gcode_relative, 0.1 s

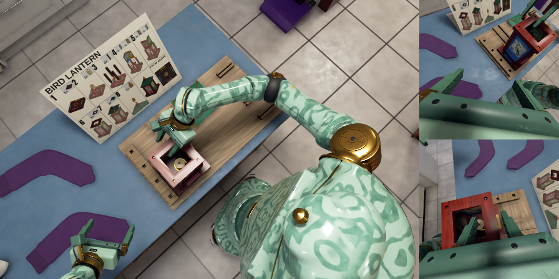R 490 -18 1066, 15 57 -81, 97 -26 0, 52. L 479 265 1097, 27 -57 -78, -90 -44 1, 110. Base. Camera 278 56 1938, 12 -19 -98, -84 -54 0

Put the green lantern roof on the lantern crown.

T1 G91 G1 X-0.2 Y-3.9 Z11.6 A0.0 B0.0 C0.0 S48.1
